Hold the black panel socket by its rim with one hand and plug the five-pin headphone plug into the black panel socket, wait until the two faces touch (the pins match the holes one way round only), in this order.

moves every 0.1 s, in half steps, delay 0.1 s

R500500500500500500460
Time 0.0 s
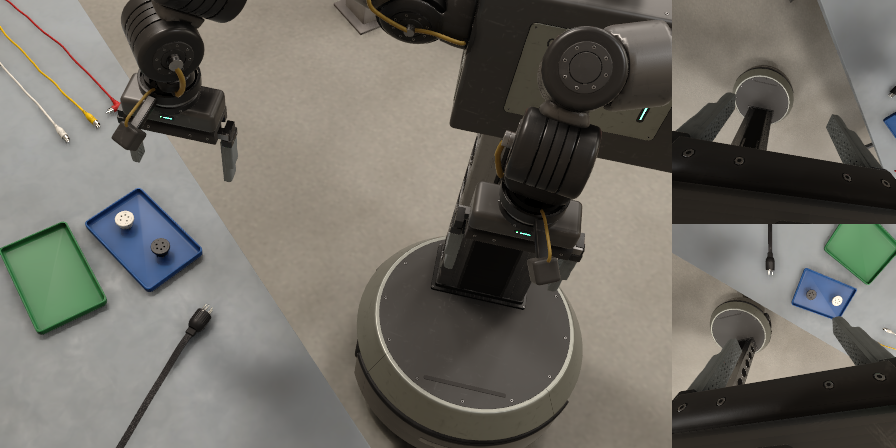C555 R463700409500600500403500523110e465622471 L559696370500600500403500523110e622618386

R502524492495504503460e497504503
R505562483488510505460e484520504
R510592476483514507460
R508600473481514507460 L500500500
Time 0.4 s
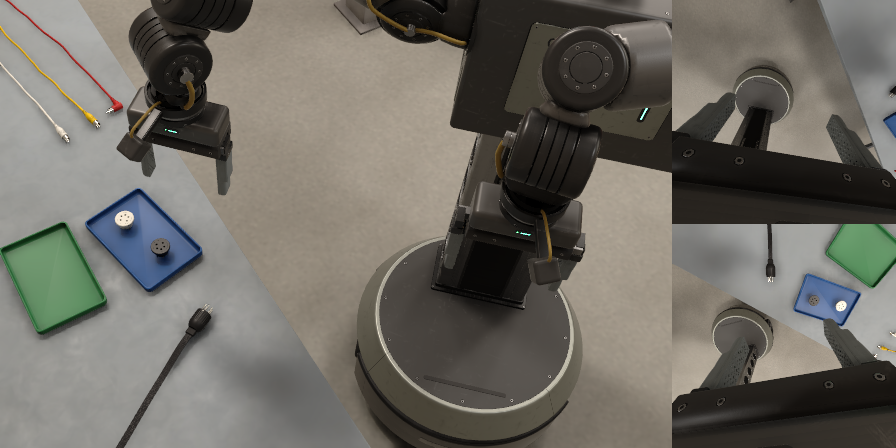C555 R464708407498600495404499527083e464623471 L560695370500600500403500523110e622618386

R509600471481514507462
R509600471479516506500
R511598472479516508500
R510600474479516508500
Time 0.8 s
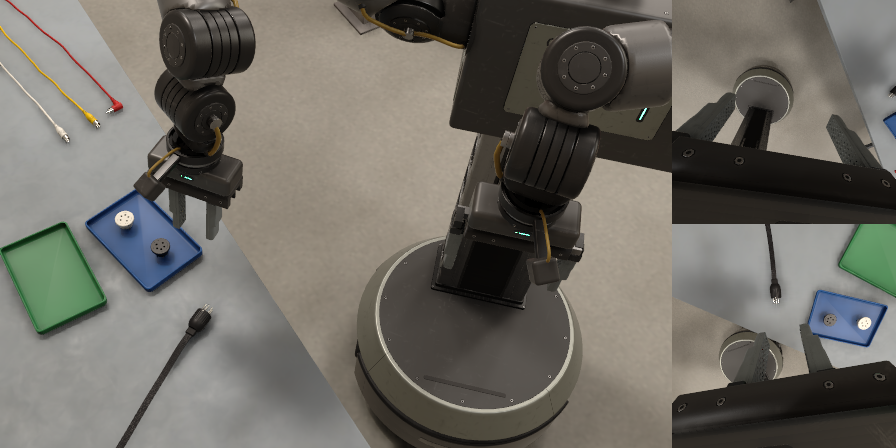C555 R466728402492598483407499537038e457634469 L559696370500600500403500523110e622618386

R508594475481514507500
R507584477484512505500
R506564481486510504500
R504544487491508503500
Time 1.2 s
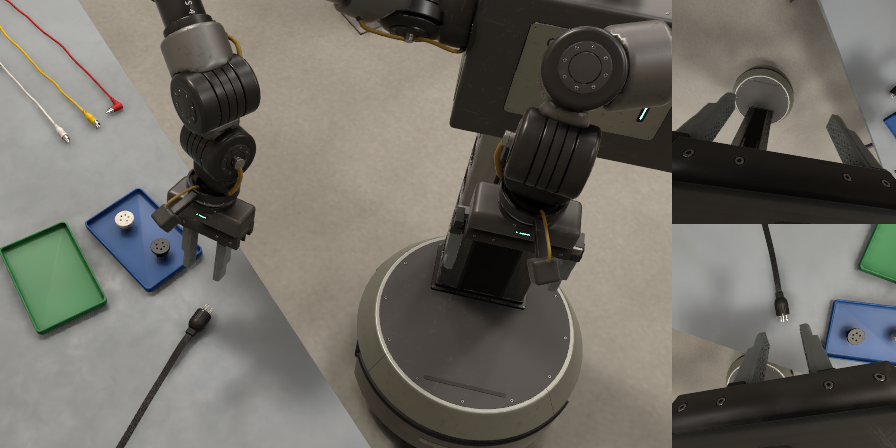C555 R467747397485595472411500546038e452646460 L559696370500600500403500523110e622618386

R502522494
R501508498
R500502500497500501500
R500500500
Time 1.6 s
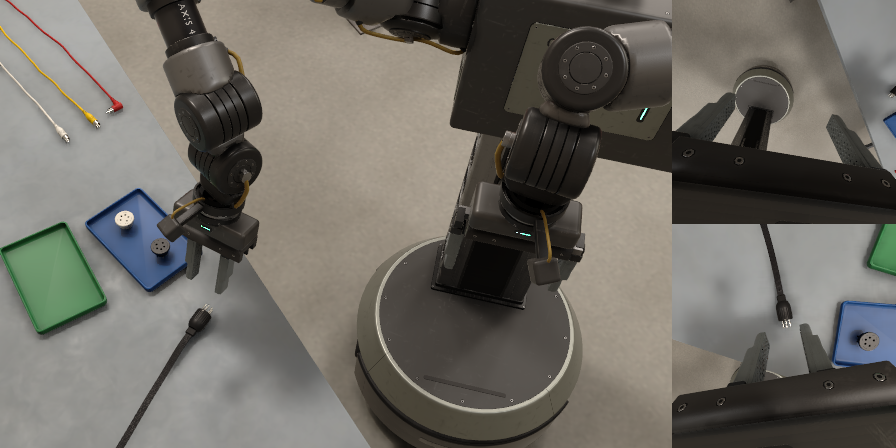C555 R467750396484594470412500548038e451648458 L559696370500600500403500523110e622618386

hold
R501504498 L500500500500490500460
R497526495 L502500501500450500460e499500502
R495550490 L500500500500410500460
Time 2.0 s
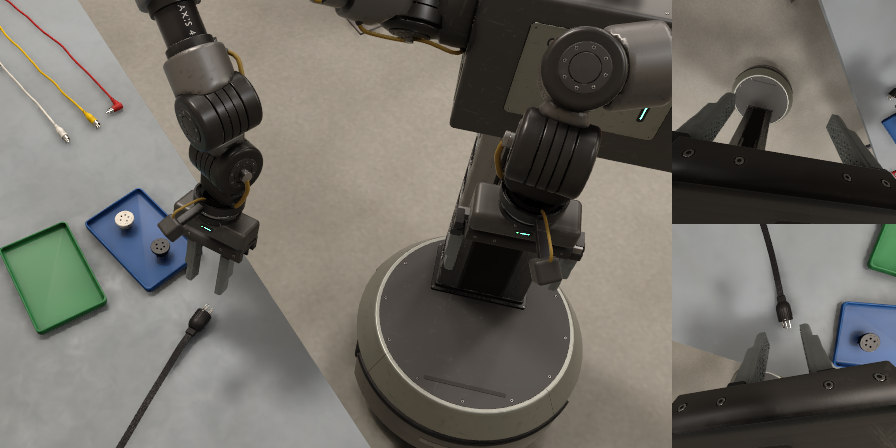C555 R467752395484594470412500548038e451649457 L559696370500600500401500511099e622618386

R493562489500502500500 L500500500500386500460e499506496
R493556487 L498500499500382500460e500504494
R495548490 L501500498500380500467e501502496
R497538491 L502500501500382500500e501504496
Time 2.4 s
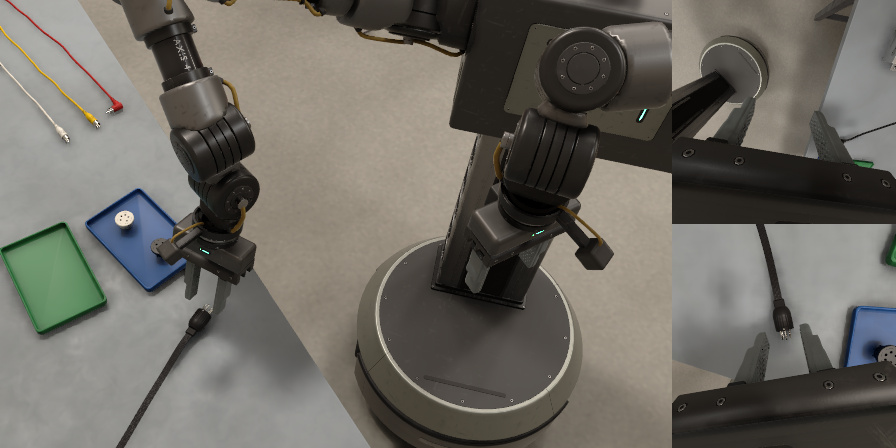C555 R466763393483594470413500549038e450655450 L559696370500600500424500436052e622619385

R496530492 L502500501500384500500e501502498
R496522492 L502498501500380500500e501500498
R497516495 L500498500500380500500e500500500
R499510497 L500500500500382500500e501498503
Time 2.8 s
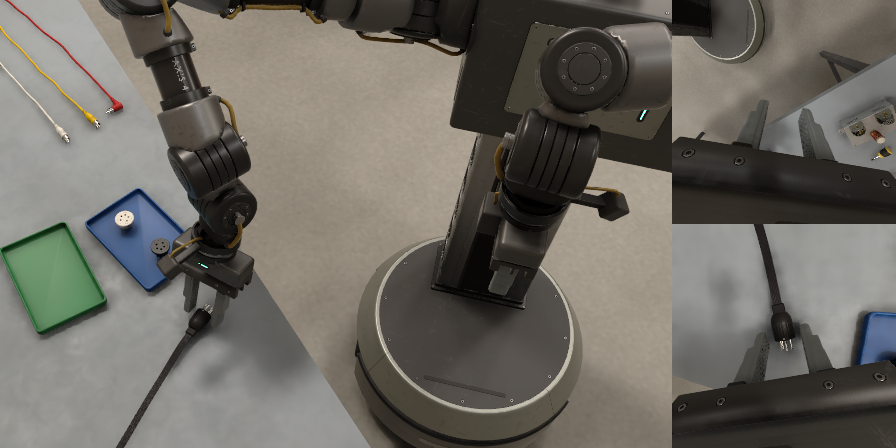C555 R465769392483594470413500549038e450658447 L559695370500600500494500400038e622619385

L502500501500382500500e501498503
L502500501500382500500e500500500
L502500501500382500500e500500500
L500500500500392500500e500498500
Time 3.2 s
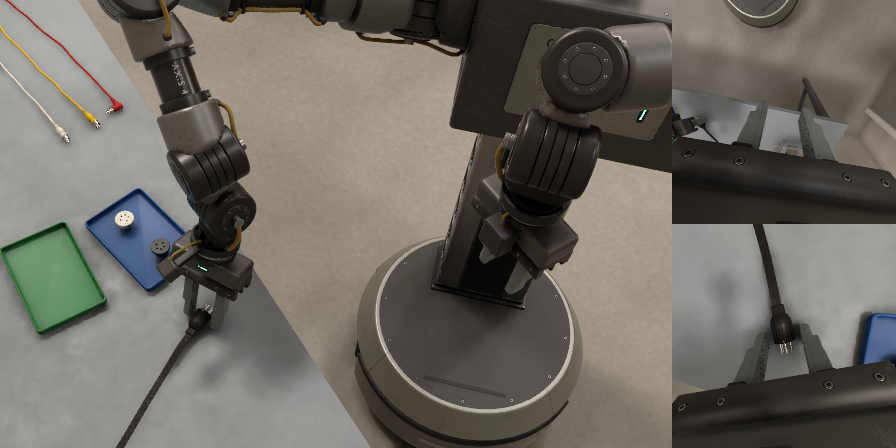C555 R465769391483594470413500548038e450659447 L559696370500600500569500427038e622619385

L500500500500432500500
hold
L502500501500496500500
R500498500500500500462 L502498501
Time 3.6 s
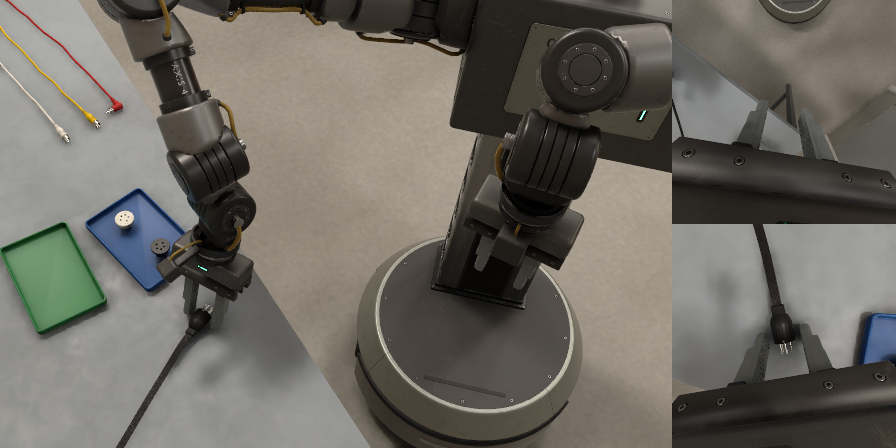C555 R465769391483594470413500549038e450659447 L559696370500600500587500451038e622619385

hold
hold
hold
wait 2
R502486501 L478516497504496514500
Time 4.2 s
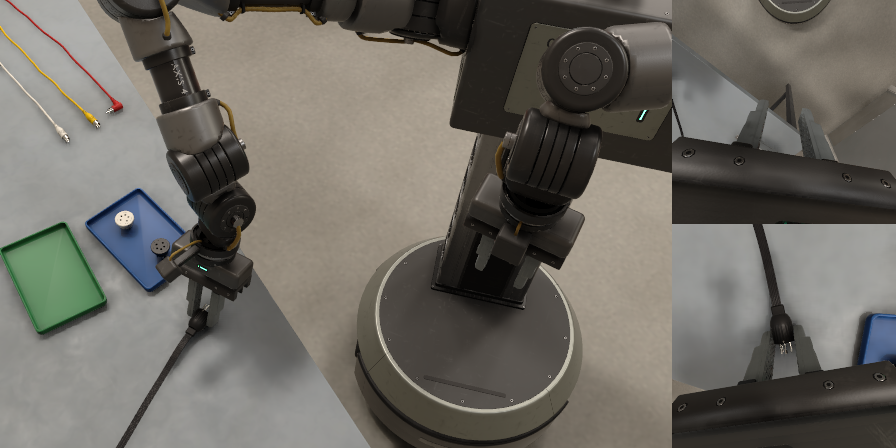C555 R465769391483594470413500549024e450659447 L559695370500600500587500451038e622619385

R502470501 L456532495510492528500
R503462497500498500500 L444540491515492538500
R507462492500496500500 L442538491515492540500
R512462487501492498500 L440538492515490540500
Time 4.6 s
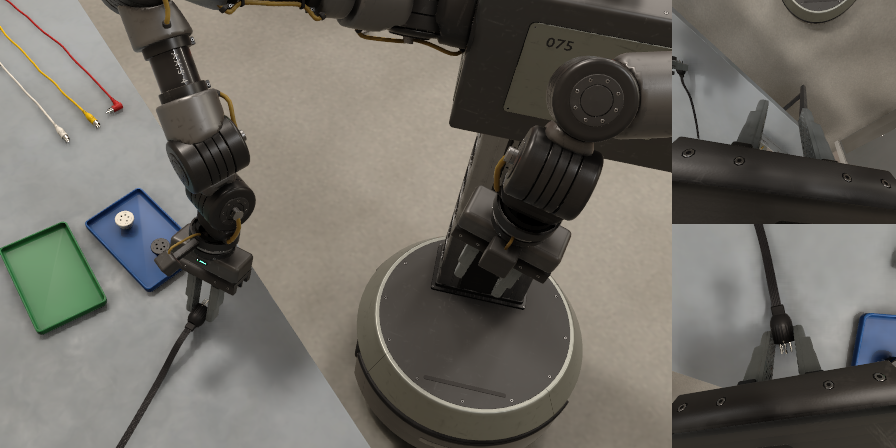C555 R465763391484594469412500548024e451655450 L551701369481598506587520456038e628629372

R518464483499486497500 L442538492515490540500
R524464476499482497500 L442538492515490540500
R530466470499478497500 L442536491515490540500
R536464465499474496500 L442536491515492540500
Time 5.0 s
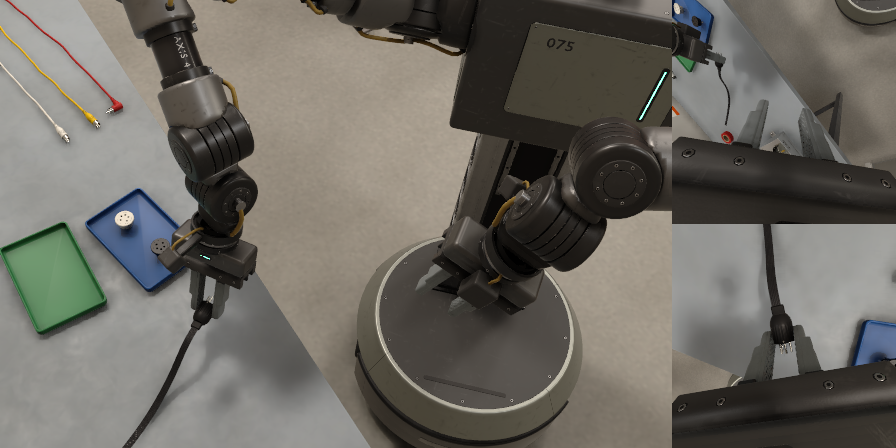C555 R468757388488594468409502540024e452652451 L541708367459590512583543463038e633640363

R536466465497474495500 L442534491515492540500
R535464467497474495500 L442534491513490540500
R535466467497474495500 L444534493513490540500
R533464466497474495500 L444534491515490540500
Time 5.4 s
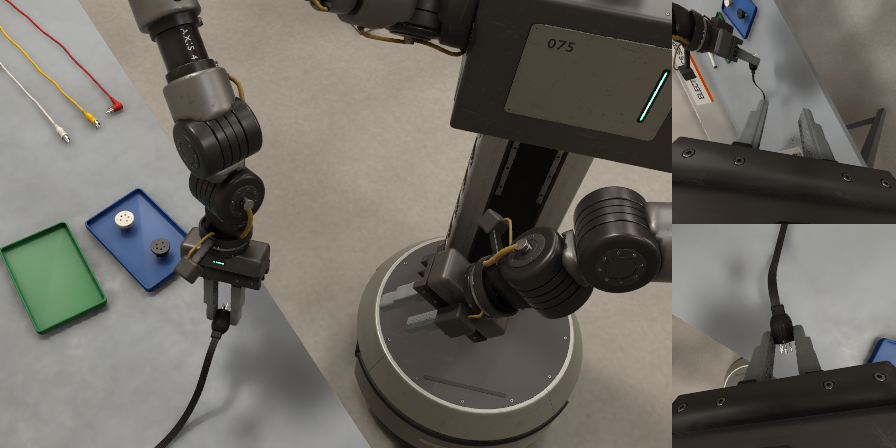C555 R476750381496594465403505524024e453648449 L529715365436575517570566473038e637658355

R536464465497474495500 L445532489515490540500
R536464465497474495500 L445532487515490540500e504604489
R536466465497474495500 L447532488513490540500
R535466467497474495500 L447534490513490540500
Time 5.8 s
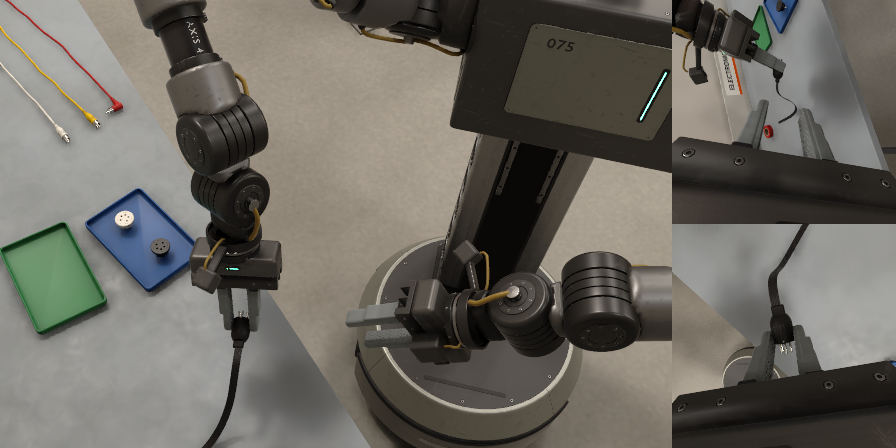C555 R484742374507593464400509503024e456643445 L517722362416551518549586486038e638683351

R535466469497474495500 L447530490513490540500
R532468470497476495500 L451528489514492538500
R529472473497478495500 L459524491513494533500
R520480481499486497500 L471518493507494523500
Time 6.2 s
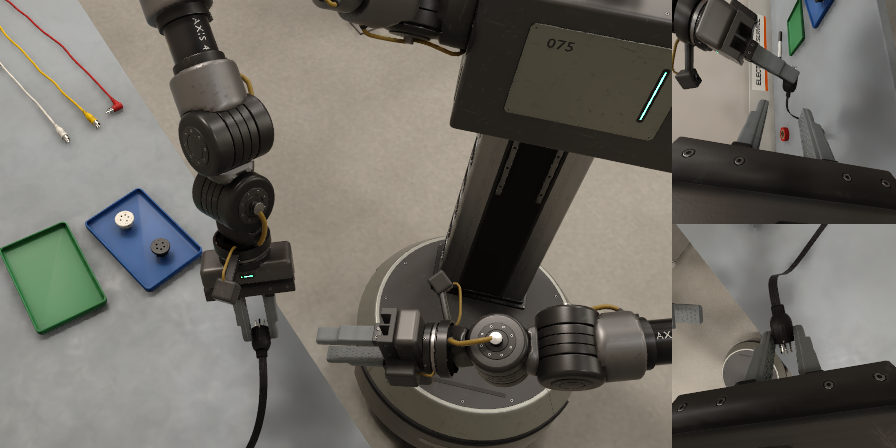C555 R490737368515592465401512488024e458640443 L508727361406529517529596495038e636699354

R514488488499490497500 L482512497504496516500
hold
R503498499
hold
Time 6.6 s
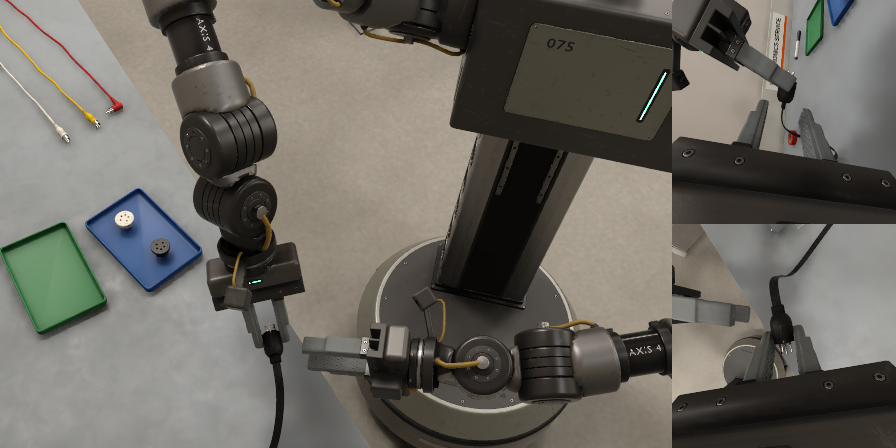C555 R493734365520592465403513480024e460639441 L504730359403517515517599499038e634708357

hold
L480504502501500503500
L463508505501500504500
L453510509499500504500
L458508506
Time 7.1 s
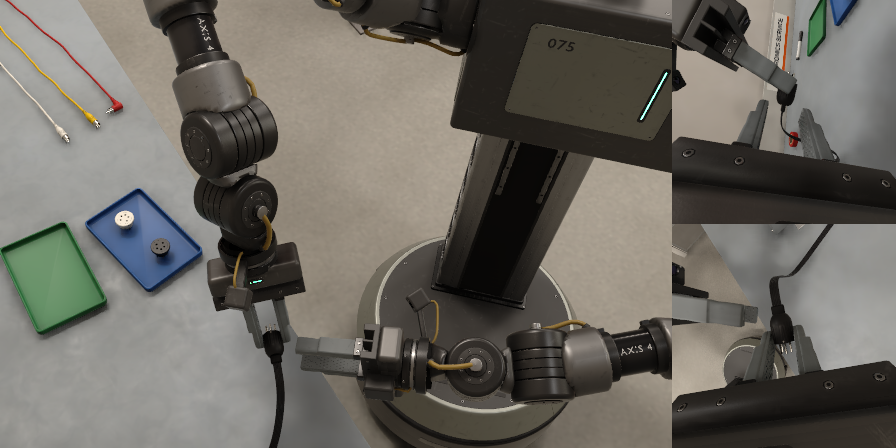C555 R493734365520592465403513480024e460639441 L499731360402515515515599499038e628710360

L467506506
L475504505499500502500
L484502504
L489502501
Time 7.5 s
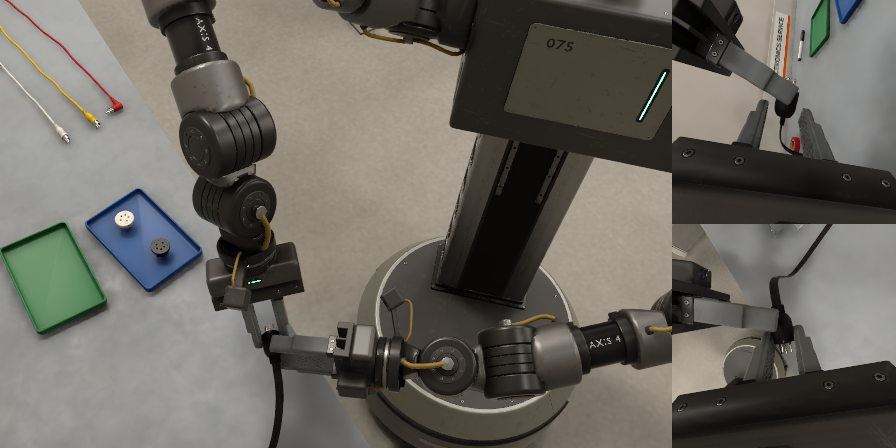C555 R493734365520592465403513480024e460639441 L493732361402515515514599498038e623710363

hold
hold
hold
L503500499500500500462
hold
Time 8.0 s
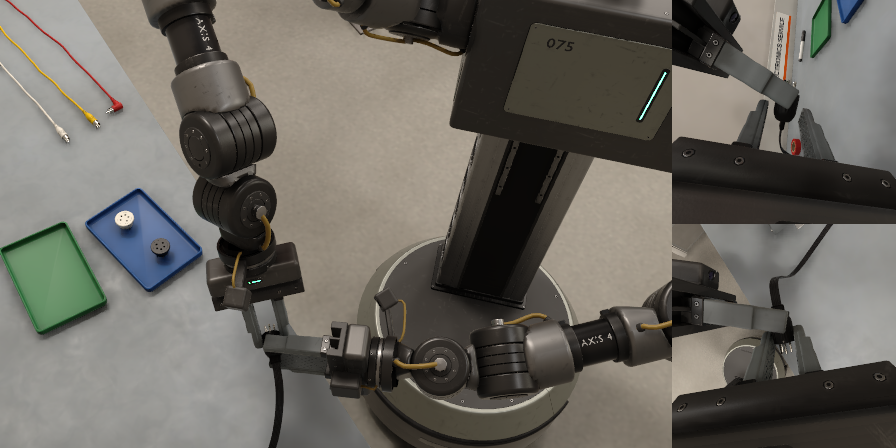C555 R493734365520592465403513480024e460639441 L492733361402514515514599498038e621710364

hold
hold
L500500500
hold
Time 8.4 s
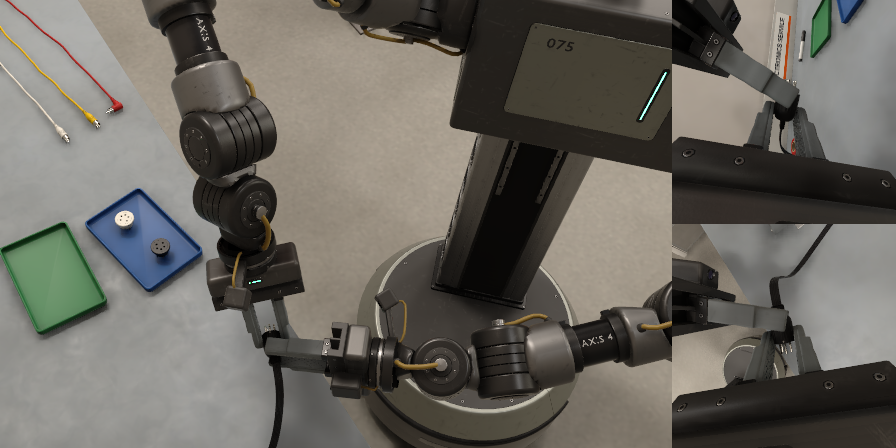C555 R493734365520592465403513480024e460639441 L492733361402514515514599498024e621710364

hold
hold
R500498500500500500517
hold
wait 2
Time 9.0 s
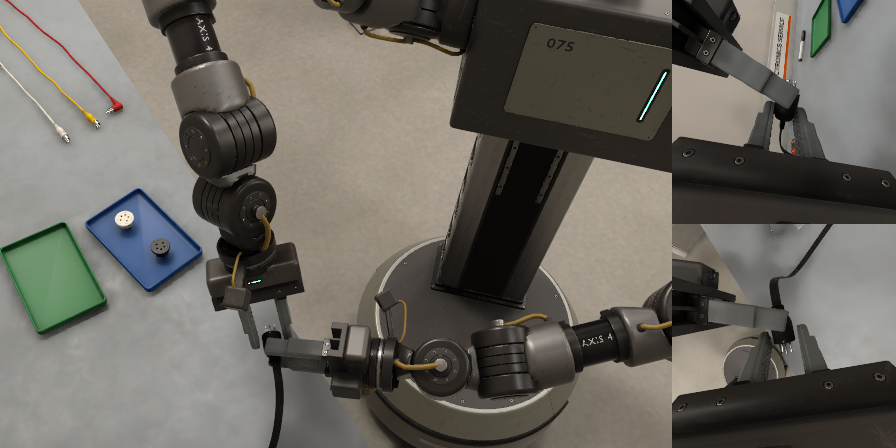C555 R493734365520592465403513480041e460639441 L492733361402514515514599498024e621710364

R498490506
R494470513
R492452520 L502498501503500499500
R491444522 L503496503505498497500
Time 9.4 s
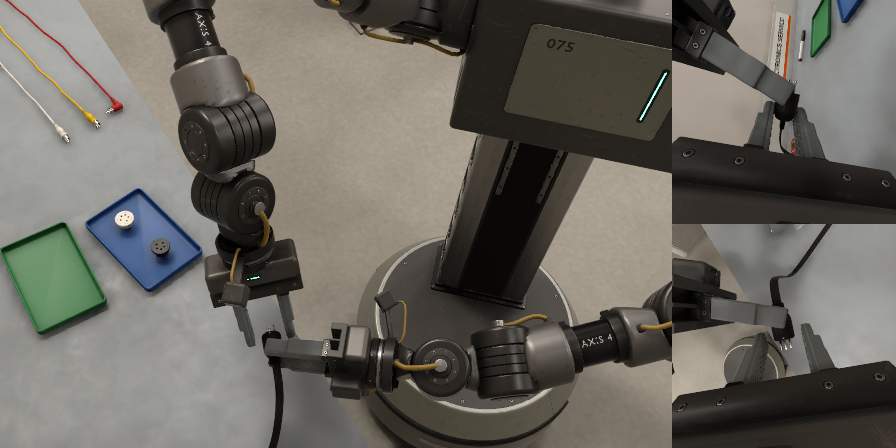C555 R492730367520592465403513480041e459637445 L491733361402514515514599498024e621710364

R491446522 L506494502513498498500
R490446520 L510494501521498494500
R491458514495478509500 L512492502530498492500
R496476507488438526500 L513488504536498490500
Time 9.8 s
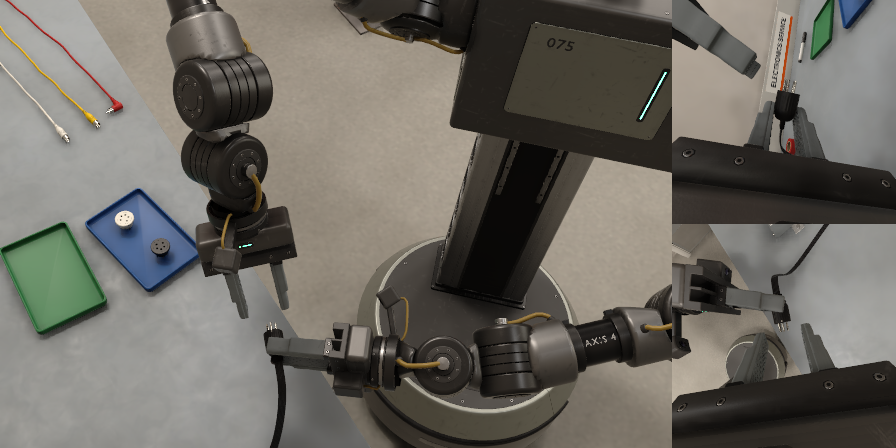C555 R489719371520592465403513479041e459633453 L493732361402516516517598509024e623711363

R499496502482406536500 L515488505539498489500
R502500501479392542500e505492497 L516488501539498489500
R501500498477390541500 L516488501539498489500
R500500500477392541500 L513488504539498489500
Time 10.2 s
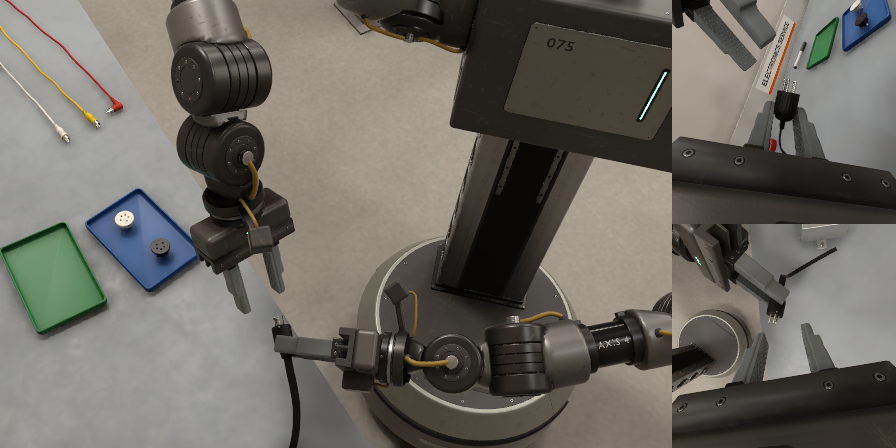C555 R489718371520592465427490432041e460631453 L495730362403517518522592532024e625711362

R499500502476392543500 L515486505541498490500e511498493
R502498501476392543500 L516486503541498490500
R502500501478392544500 L518486501539498489500
R501500498479392542500 L515486505539498489500
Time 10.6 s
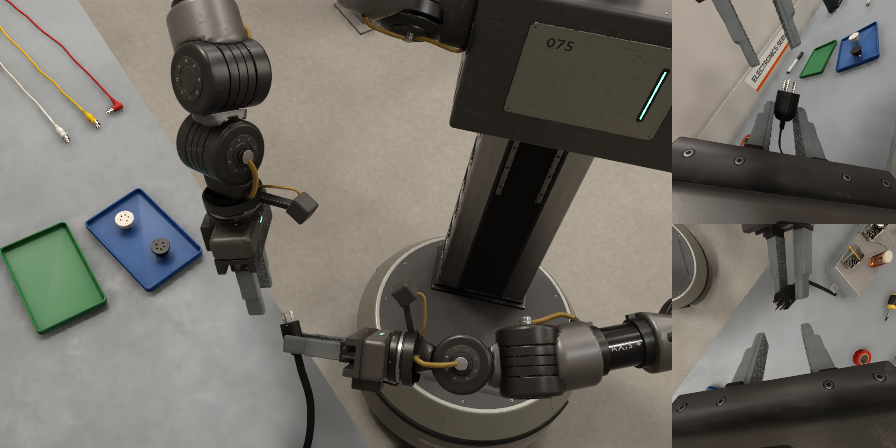C555 R489718372519592465508463407041e462629453 L499727362404519522528576559024e628711361

R500500500479390542500 L516488503541498490500
R500498500477392541500 L513488504541498490500
R486510517475414540500 L515488505539498489500
R467532546472456535500 L515486505539496489500
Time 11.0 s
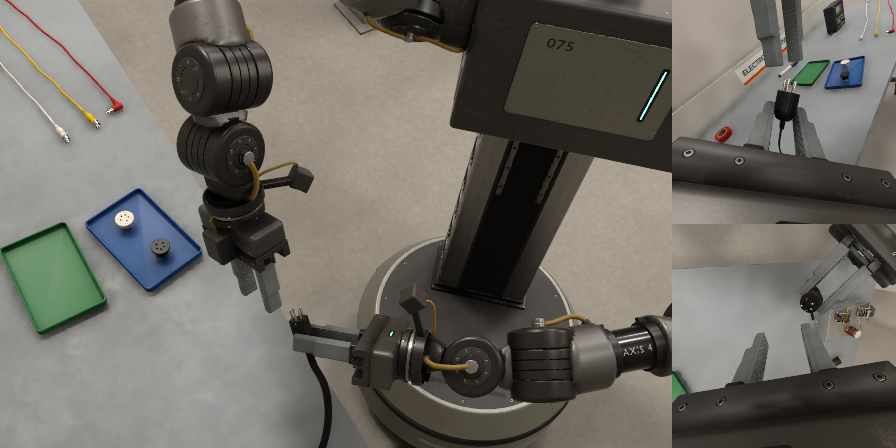C555 R489718372519592465577464447041e463627454 L502725363405519526532554578024e630713361

R448548574470486529500 L516486503538496486500
R440554586469498526500 L513486506538496486500
R444550579471500525500 L513488506536498486500
R457544564476500522500e466602611 L511492504531498489500
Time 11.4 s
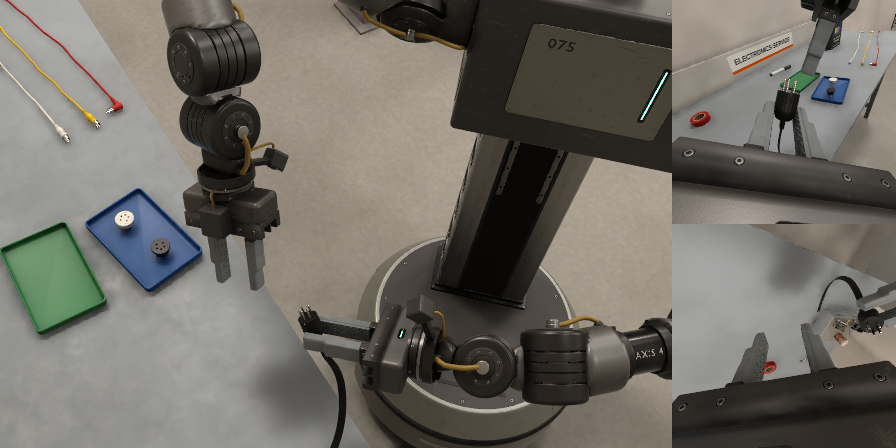C555 R479727385506585448589471464041e452643476 L505722364406520528533529590024e631714360

R466536550480500519500e489564591 L513492500524498491500
R469534547482500517500e506522575 L513492500524498491500
R468532551482500517500e516492564 L513492500524498491500
R465534554480500517500e519484554 L512492502524496489500
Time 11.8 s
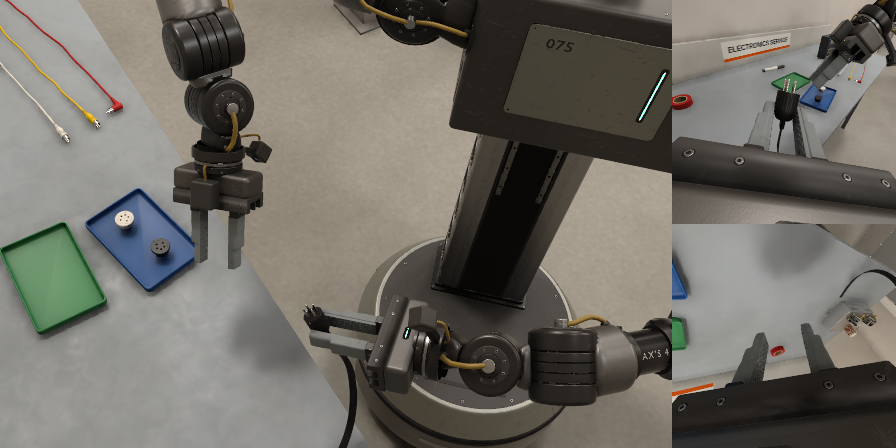C555 R471734395497577436592478468041e452651492 L507720364407521530533509594024e632714360

R460536557478500518500e517486545 L510492503524496489500
R455542564475500520500e510500535 L511490504529496488500
R451542571474500523500e503522532 L514490502531498487500
R447546578471502525500e492550527 L516488503536496486500
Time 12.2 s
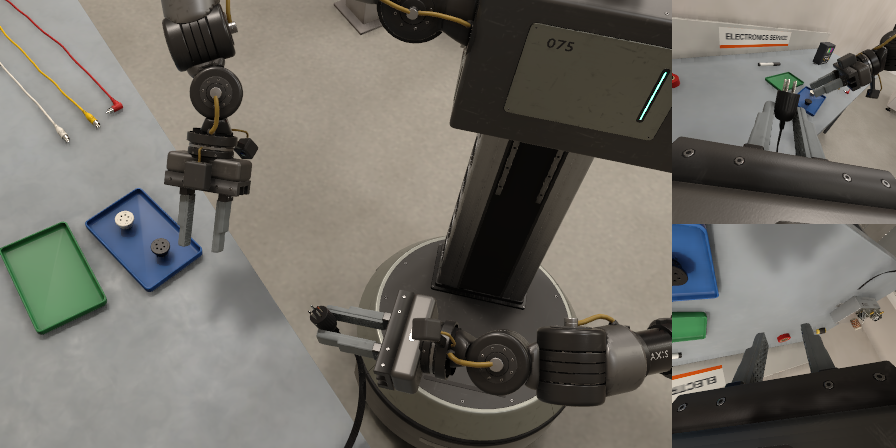C555 R465741405489567426594484472041e454649498 L509719365408522531530492595024e632715360

R444548581469502526500 L516488503536496484500
R449546576471500527500 L515486505536496484500
R456542568474500523500 L514486502536496484500
R468530549480500517500 L516488503538496485500
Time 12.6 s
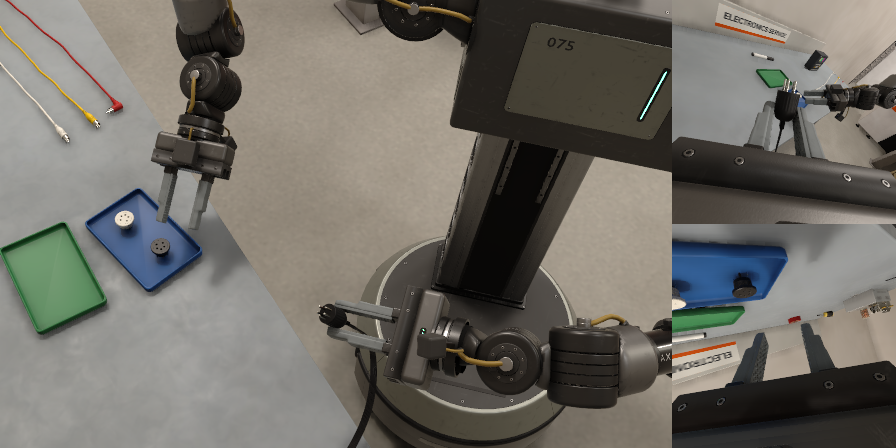C555 R452751423478546414596496473041e451664502 L512716365409523535525462589024e633715360

R482520530486498510500 L516488501538496485500
R494510513 L516488503536496486500
R499504504497500503500 L514488502531496487500
L510492503522498490500
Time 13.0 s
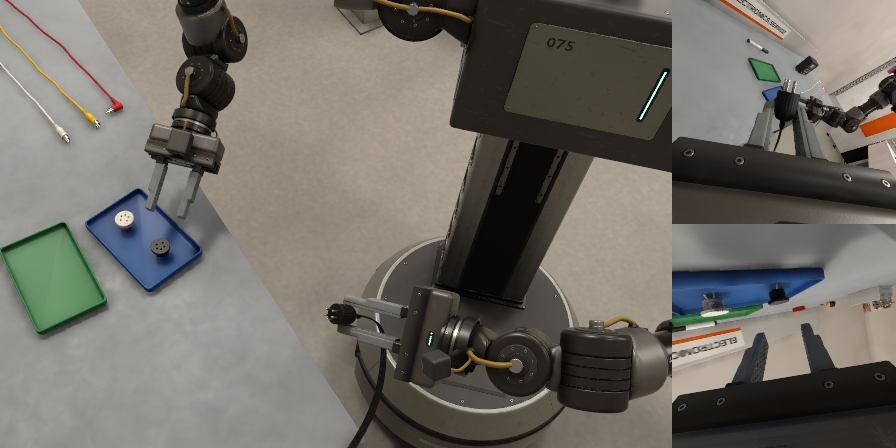C555 R449754428476538410597500474041e449671500 L515714366410523538517439577024e633716360

L506494502514500494500
L504496501
hold
hold
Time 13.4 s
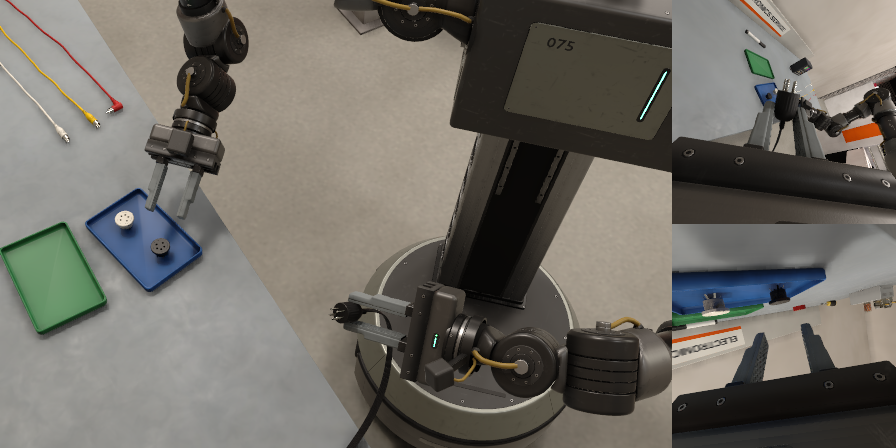C555 R449754428476537410596500474041e449671500 L516713366411523540514431571024e633716360

hold
R499518489
R496538480
R493548475501498498500
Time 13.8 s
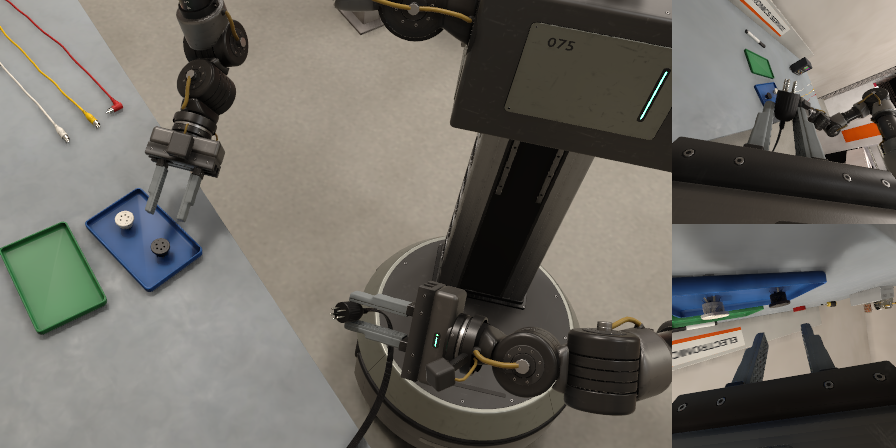C555 R448758426476537410597500474041e449675499 L517713366411523540514431571024e633716360

R493542477
R494534477
R496526480
R497520482
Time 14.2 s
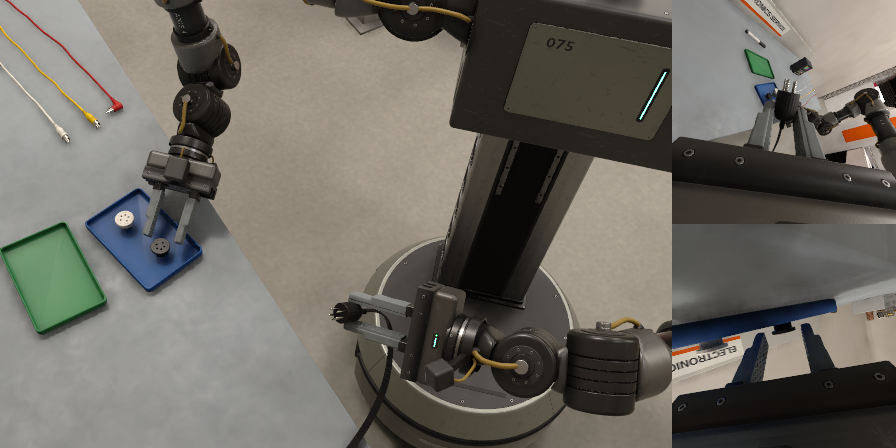C555 R447765422477538410597500475041e448682496 L516713366411523540514431571024e633716360

R496512486
R497508491
R498504493
hold
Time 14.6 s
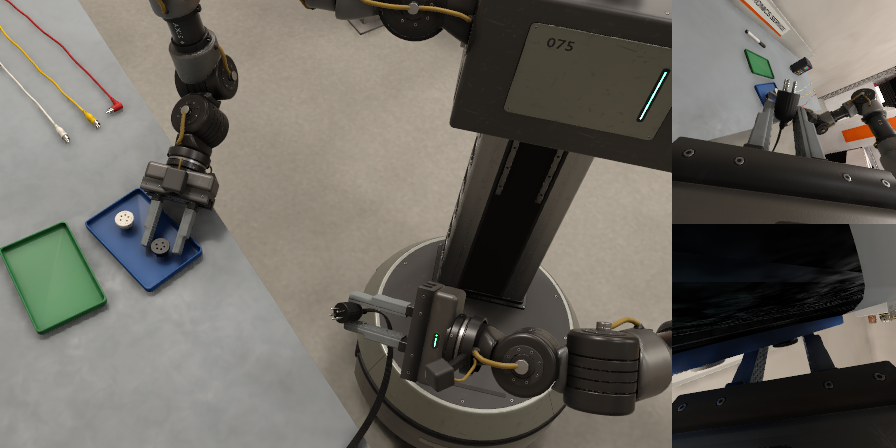C555 R446767419477538410597500475041e447684494 L516713366411523540514431571024e633716360

hold
hold
R499500502499500502460
hold
R502500501500500500500
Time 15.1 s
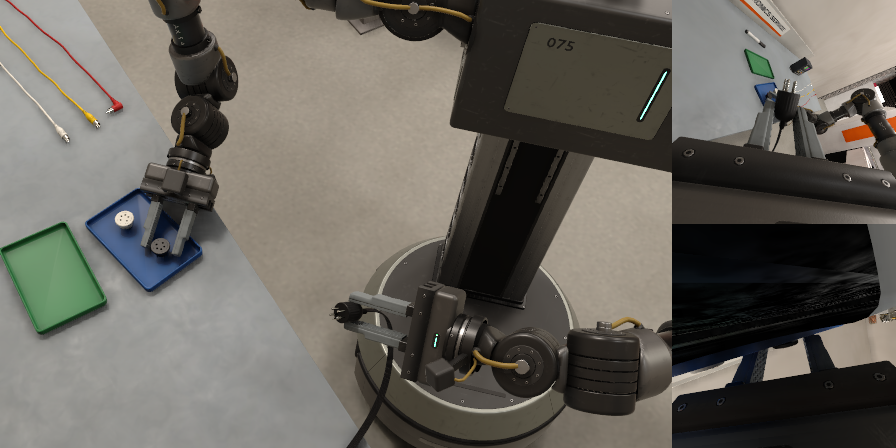C555 R446767419476537410597500475037e447684494 L516713366411523540514431571024e633716360

hold
hold
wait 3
R503476499499498502500 L502498501508498496500
R504454495501496503500 L504498499518496491500
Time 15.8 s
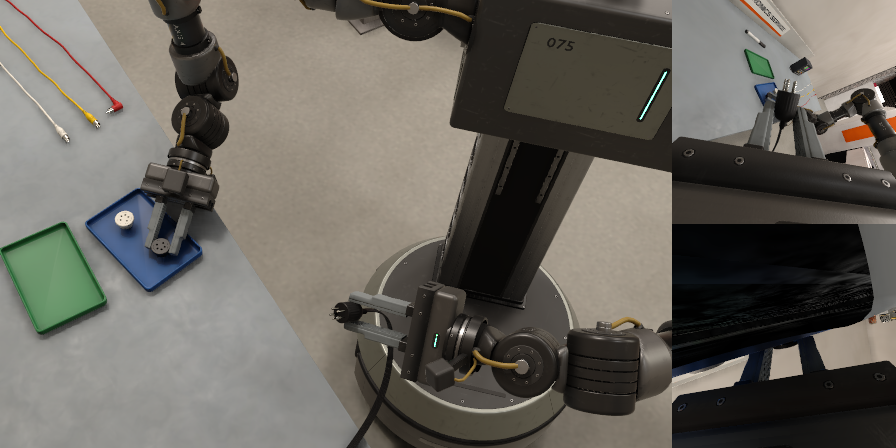C555 R446767419477537410597500475029e447683495 L516713366411523540514431571024e633716360

R509444490505494506500 L508496502523496488500
R518448483505490510500e511452526 L508496500521496488500e501494496
R527458473507484517500 L506496502520498489500e501494496
R530464463509478519500 L504496499520498489500
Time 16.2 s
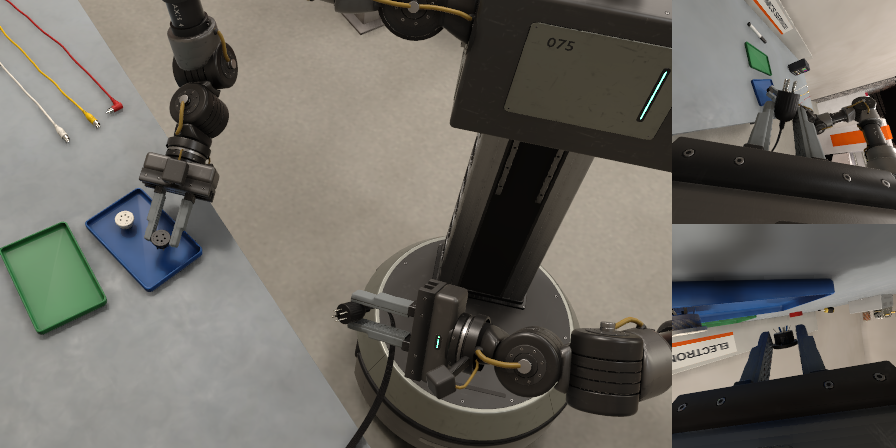C555 R449757417479538410598506479029e449674500 L517713366412524540507421561024e633715360

R536470459512476523500 L506496502523496488500
R538470457511474524500 L506496500521496488500
R541472456513472527500 L508496502520496489500
R541472454513472527500 L506494502520498489500
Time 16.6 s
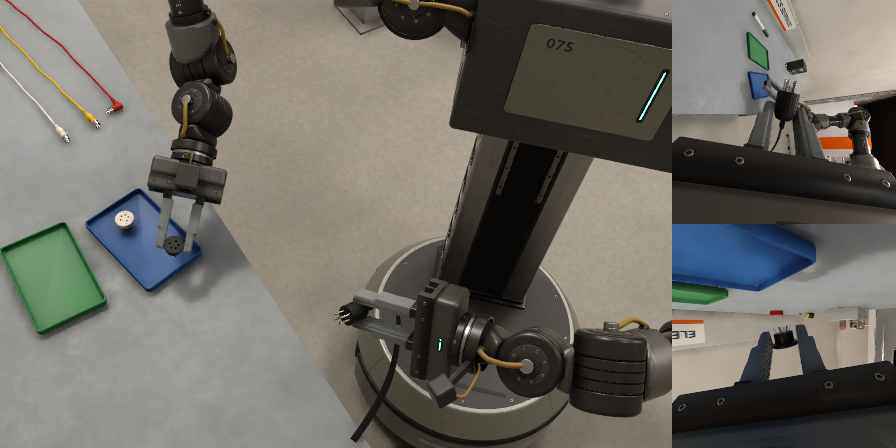C555 R456751409487542410597523497029e450669501 L518712366413525542499413549024e633715360

R541472454513472527500 L506496502523498488500
R540474458513474527500 L504496501521498488500
R540474458513474527500 L506496502520496489500
R541474456513472527500 L506494502520496489500
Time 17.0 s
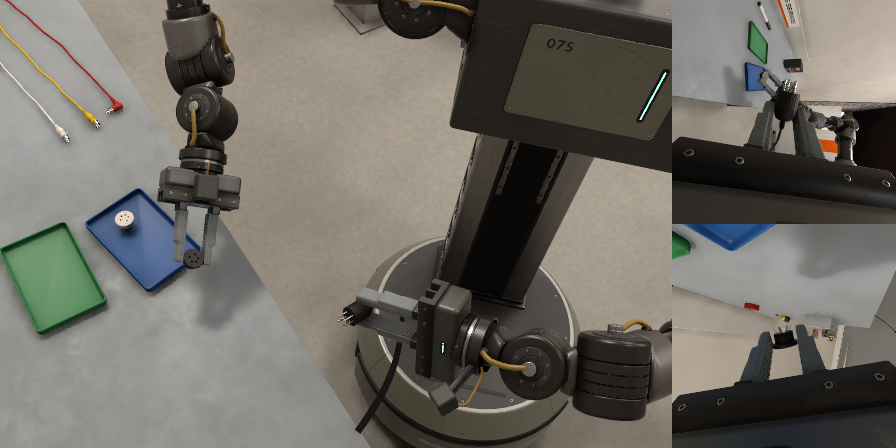C555 R464746400495548413590541517029e450667501 L519711367414525544491407535024e632715360

R541472454513472525500 L506496502521496488500
R541474454513472525500 L506498502521498488500
R538474457513474525500 L504498501521498488500
R538474457511472526500 L504498499521496488500
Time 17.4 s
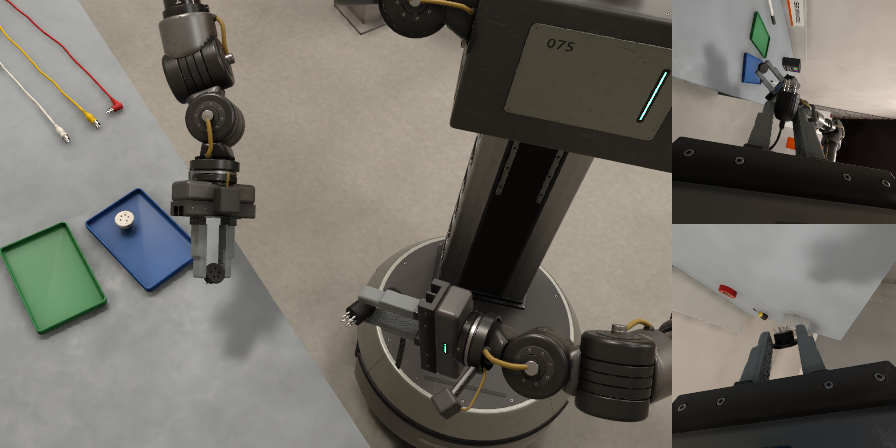C555 R471741392501554416578552535029e449668499 L520710367415525545484404523024e631714360

R541472456509470526500 L502498501521496488500
R541472456507470525500 L502498501521496488500
R538472457506470523500 L502498501520496489500
R538474457506468523500 L502498501518496489500
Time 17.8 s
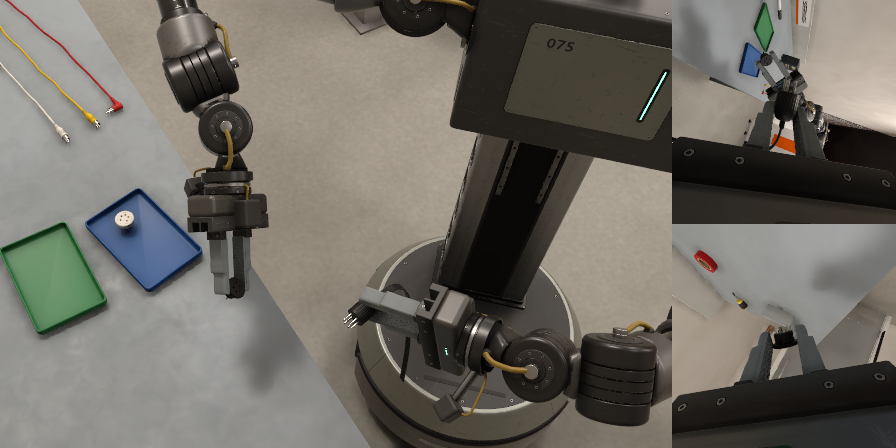C555 R479736383507560420559562552029e447674493 L521710367416526547475403508024e630714361

R541472456504466522500 L500500500516498488500
R543472455504466522500 L499500497513498491500
R541474456502466520500 L497502495510498495500
R541474454502466520500 L495502494508498496500
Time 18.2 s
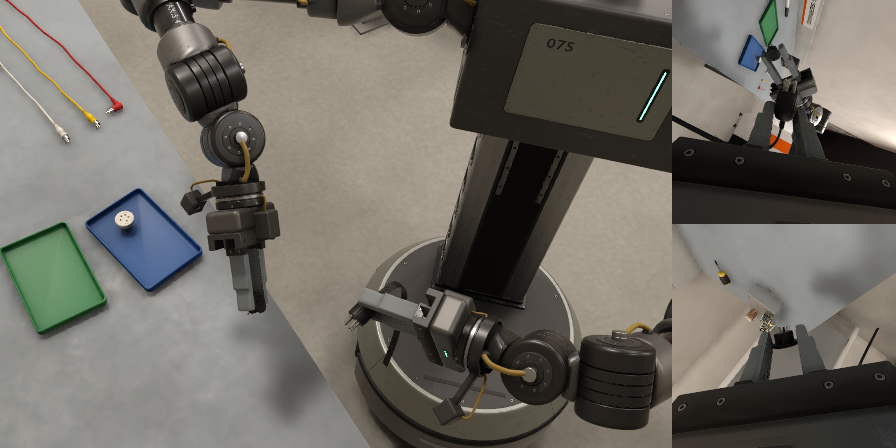C555 R488730374517564425532569565029e445688477 L521710367416526548468405496024e629713361

R541474456502466521500e502530411 L492502491
R541472456502466521500 L490502491
R538472457502466521500 L492504491
R541472456504466522500 L492504493
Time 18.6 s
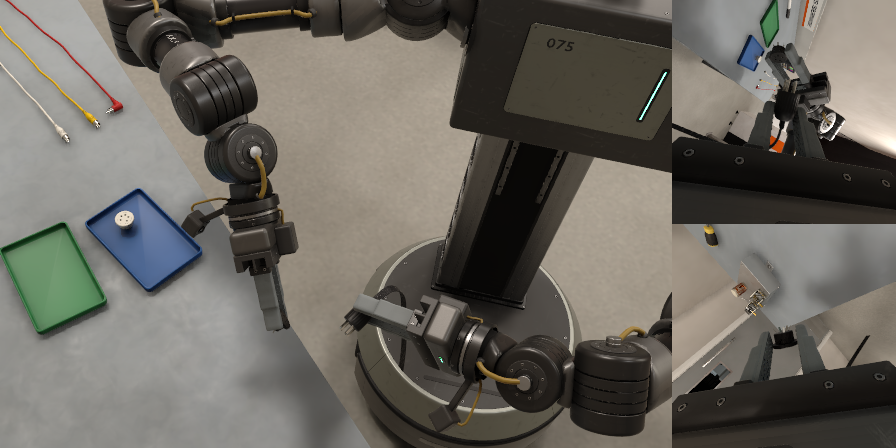C555 R496724365525567430506571570029e446693460 L519711365417526549467406493024e627711361

R541474456504466522500 L492504493
R540474458502466521500e516478415 L490504491
R536476463502470520500e515466429 L492502491
R531476468502474515500e513458445 L494502494
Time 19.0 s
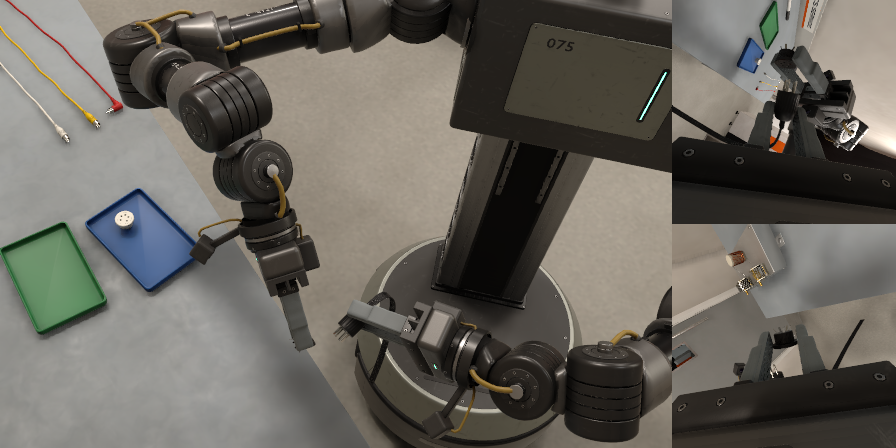C555 R504719356530572438479569570029e450690442 L517712363417526549467406493024e625709361

R524482476501482511500e513470458 L495500496
R513492485500488508500e507480477
R506496494 L498498499
hold
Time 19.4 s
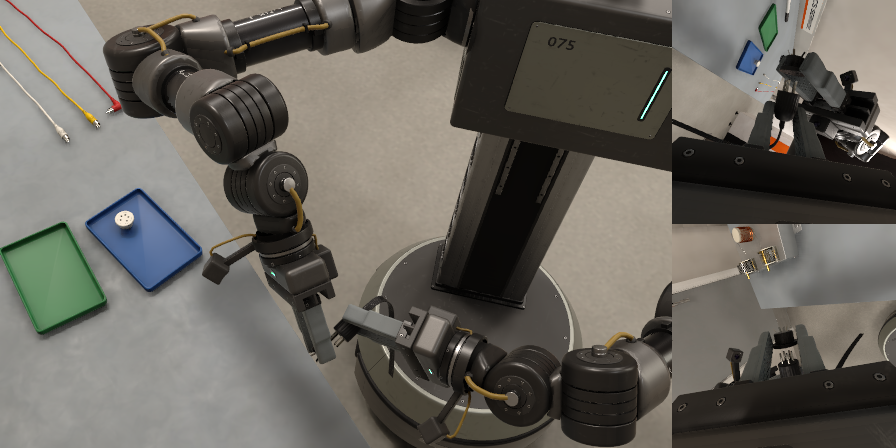C555 R508716352531575442465566567029e451685436 L516712363417526549467406493024e625708361

R500496500
hold
hold
hold
